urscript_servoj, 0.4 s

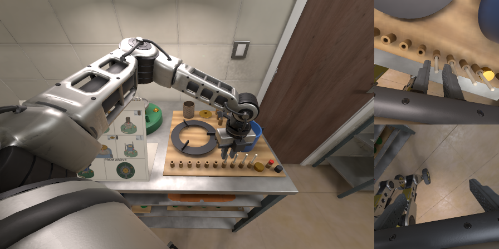R joints 138 103 -115 134 -81 113 -145, 250 -379 214, 0 0 -100, 0 -100 0, 110. L joints 100 24 -113 100 -83 70 113, 422 69 90, 0 0 -100, 64 -77 0, 22. Torso joints 457. Base. Head 33 41. Camera 111 46 478, 63 41 -66, 54 -84 0
servoj([2.4156, 1.8003, -2.0115, 2.3447, -1.4169, 1.9684, -2.5239]) # right
rq_move(0) # right
servoj([1.7506, 0.4119, -1.9661, 1.7478, -1.4528, 1.2267, 1.9785]) # left
rq_move(204) # left
set_torso([0.457])
set_base([0.000, 0.000, 0.0000])
set_head([0.5758, 0.7169])

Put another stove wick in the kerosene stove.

rq_move(248) # left
set_base([0.000, 0.000, 0.0002])
